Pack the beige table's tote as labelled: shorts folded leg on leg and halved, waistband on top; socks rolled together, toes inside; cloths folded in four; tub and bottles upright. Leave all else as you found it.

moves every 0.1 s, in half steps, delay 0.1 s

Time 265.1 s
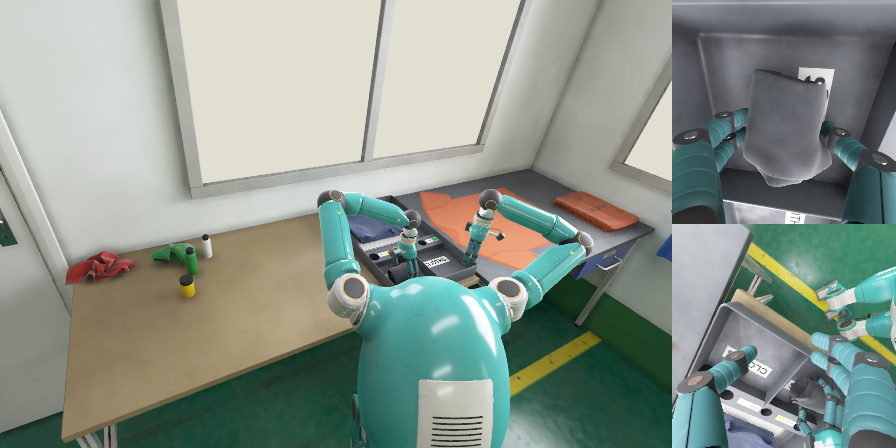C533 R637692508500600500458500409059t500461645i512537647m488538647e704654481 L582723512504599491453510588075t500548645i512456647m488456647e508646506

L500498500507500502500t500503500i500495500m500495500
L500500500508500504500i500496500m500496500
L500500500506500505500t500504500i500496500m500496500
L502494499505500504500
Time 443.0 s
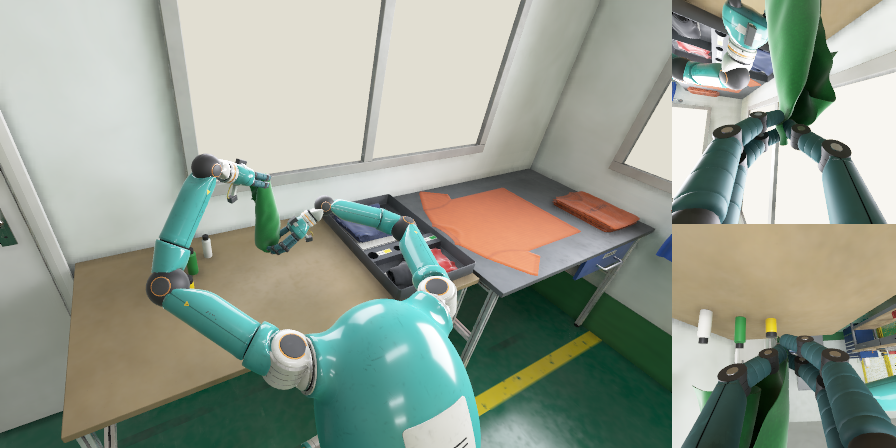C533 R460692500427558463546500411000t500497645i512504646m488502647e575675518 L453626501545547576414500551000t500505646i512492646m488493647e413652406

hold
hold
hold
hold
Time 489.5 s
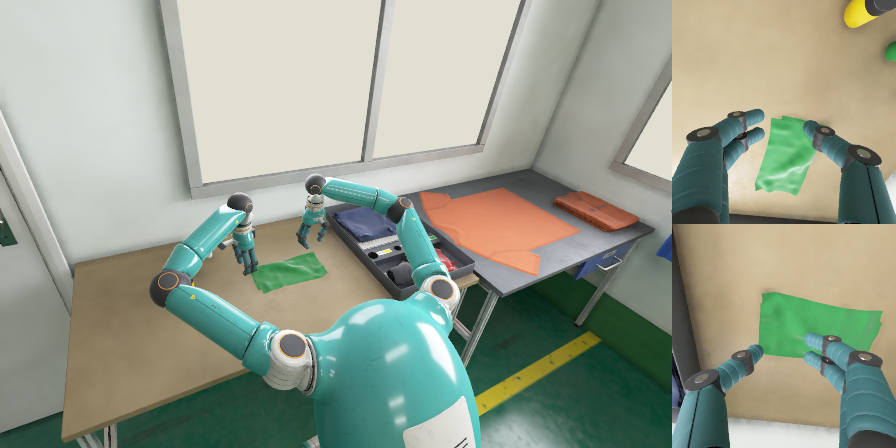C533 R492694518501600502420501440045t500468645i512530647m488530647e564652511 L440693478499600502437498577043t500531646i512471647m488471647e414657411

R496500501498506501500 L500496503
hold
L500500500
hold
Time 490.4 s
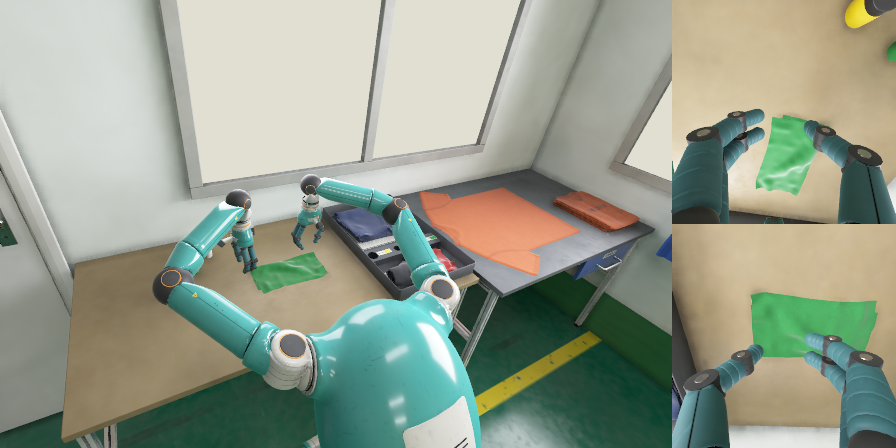C533 R487698516500600500416500445045t500468645i512531647m488531647e560654510 L439692478500600501437500577043t500531646i512471647m488471647e414657411

R456552487500508500500
R462554488498508501500
R466556490500506500500e474522492
R470560492500506500500
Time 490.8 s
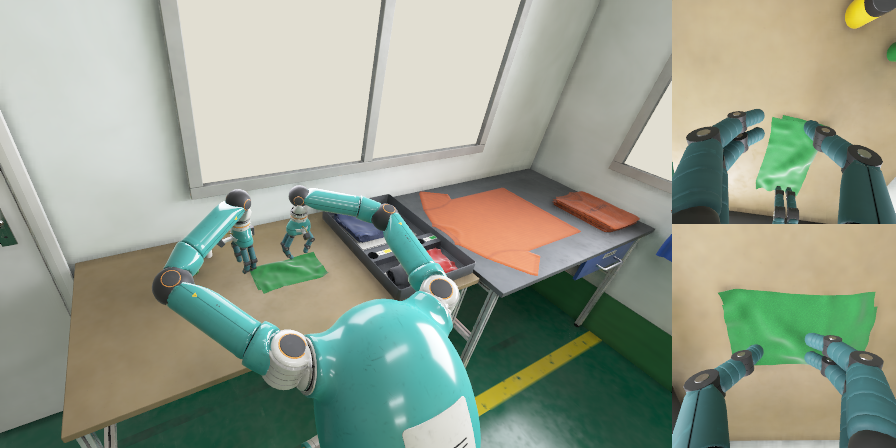C533 R479708514500600500414500450045t500468645i512531647m488531647e552660508 L439692478500600501437500577043t500531646i512471647m488471647e414657411

R476564495
R485564496500504500500
R493548500
R497528500
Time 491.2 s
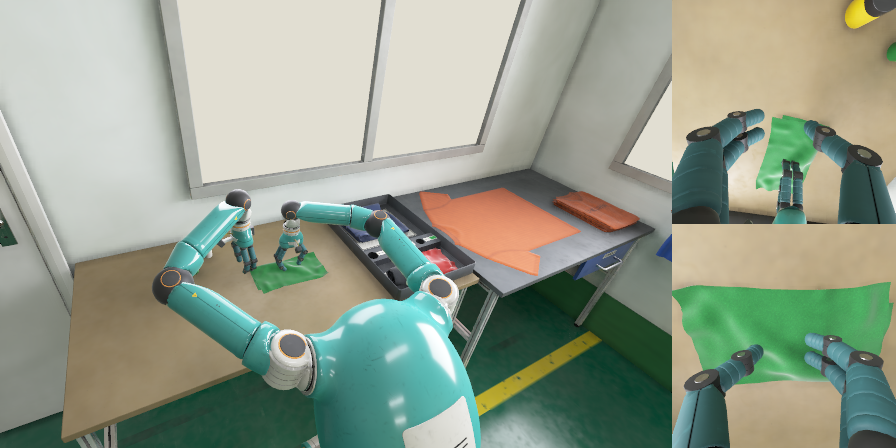C533 R474722513501600500412501453046t500468645i512531647m488531647e548667507 L439692478500600501437500577043t500531646i512471647m488471647e414657411

R500512500
R502504499
hold
hold
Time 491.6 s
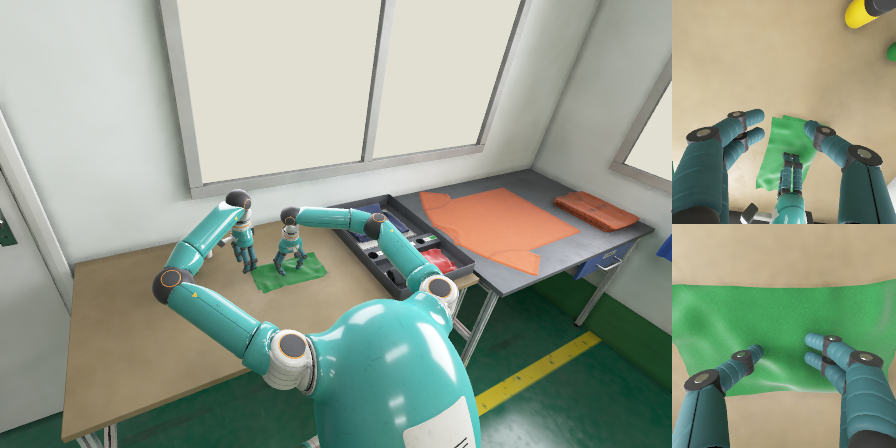C533 R474724513501600500412500453046t500468645i512531647m488531647e548668508 L439692478500600501437500577043t500531646i512471647m488471647e414657411

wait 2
R500502500
hold
R500502500
R500502500
hold
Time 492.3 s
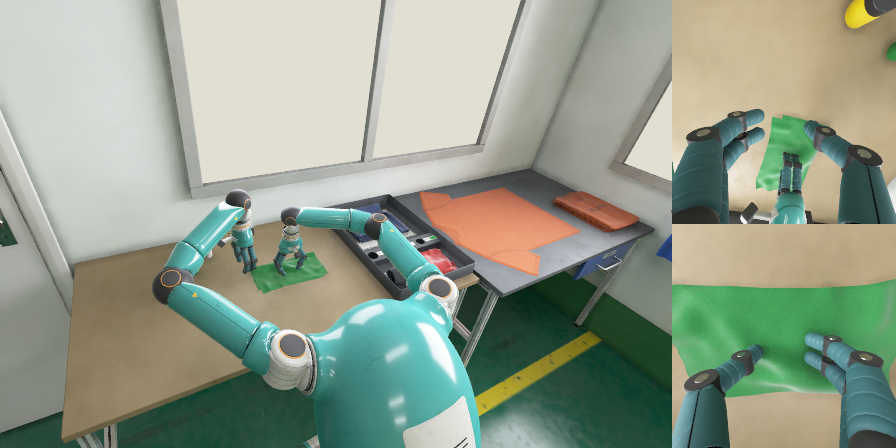C533 R474725513500600500412500453046t500468645i512531647m488531647e548668508 L439692478500600501437500577043t500531646i512471647m488471647e414657411

R500502500
R498502501
R497502502
R496502505
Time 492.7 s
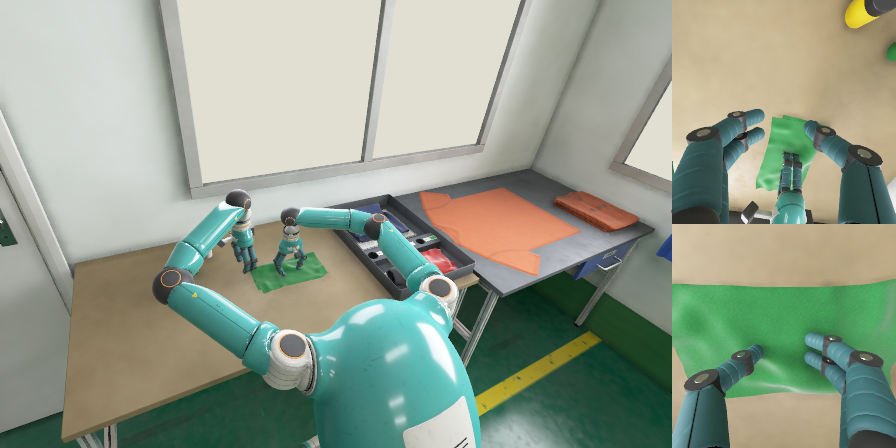C533 R474725513500600500412500453046t500468645i512531647m488531647e548668508 L439692478500600501437500577043t500531646i512471647m488471647e414657411

R496502508
R496502508
R496504508
R494502509
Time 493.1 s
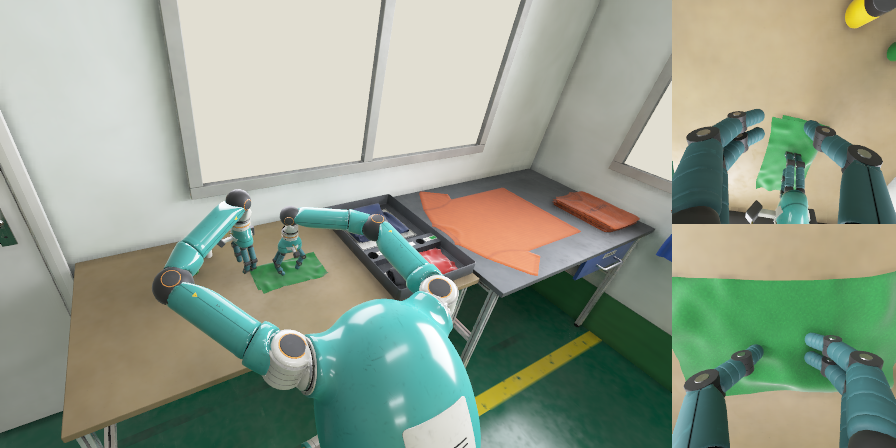C533 R473726515500600500412500453045t500468645i512531647m488531646e547669507 L439692478500600501437500577043t500531646i512471647m488471647e414657411

R494502509
R496502508
R496502508
R496502508
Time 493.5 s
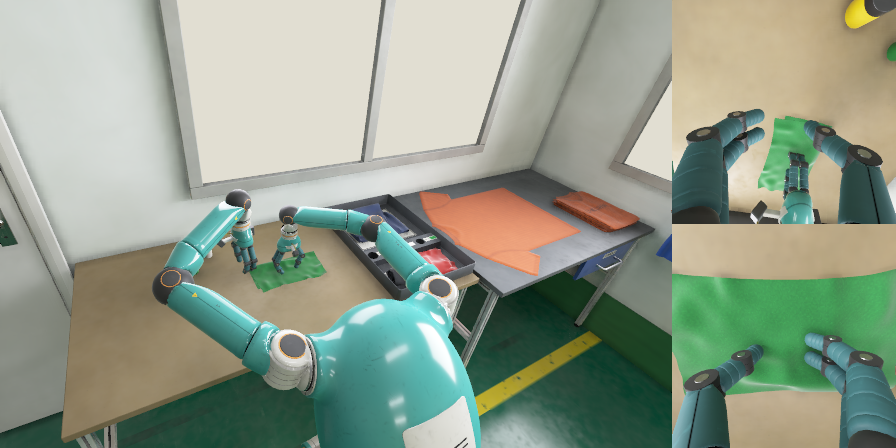C533 R472726517500600500412500453045t500468645i512531647m488531646e546669506 L439692478500600501437500577043t500531646i512471647m488471647e414657411

hold
hold
hold
R500494500 L507506502
R500484500 L515514504
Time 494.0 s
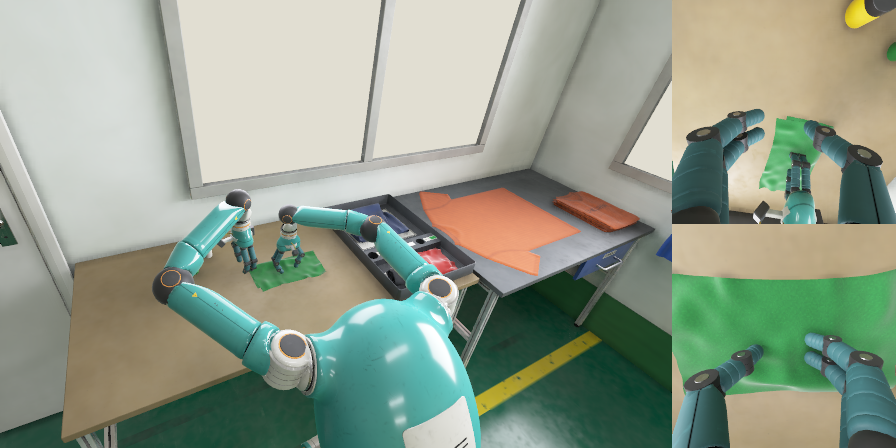C533 R472725517500600500412500453045t500468645i512531647m488531646e545669506 L440693478500600501437500577043t500531646i512471647m488471647e414657411

R506472498501498502500 L524522505
R515468497 L530526508
R525476494500496500500 L531528509
R533486491500494500500 L529530509
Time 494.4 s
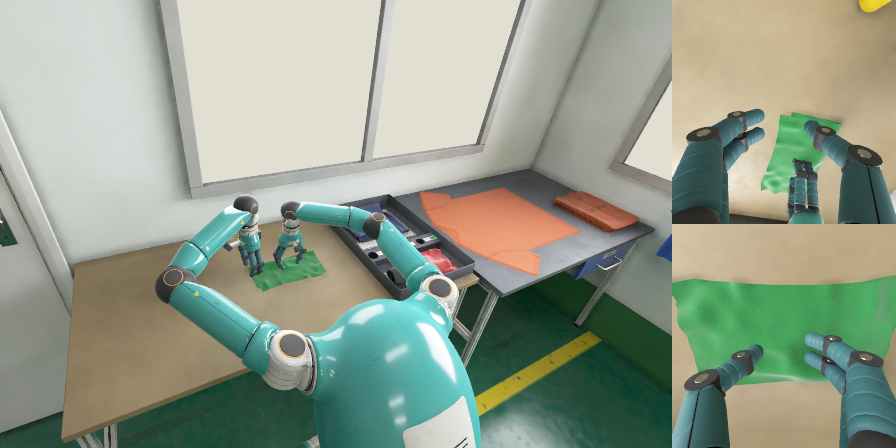C533 R476719516500600500413500450045t500468645i512531647m488531646e549666508 L447699480500600501437500577043t500531646i512471647m488470647e415659414

R536492488 L530530508
R537496490500496500500 L530530508
R539498489499496498500 L530532508e507504517
R539498489499496498500 L530532508498500501500
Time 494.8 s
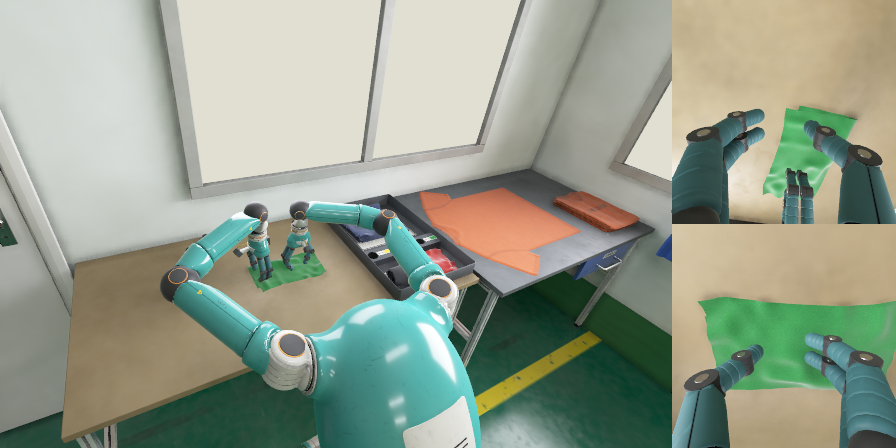C533 R483718514500600501414500448045t500468645i512531647m488531646e558665512 L453705481500600500437500577043t500531646i512471647m488470647e416661418

R539498489 L529530509
R539500489500498500500e535492511 L529532509
R538502487e537492510 L530530508
R538504487 L530530508
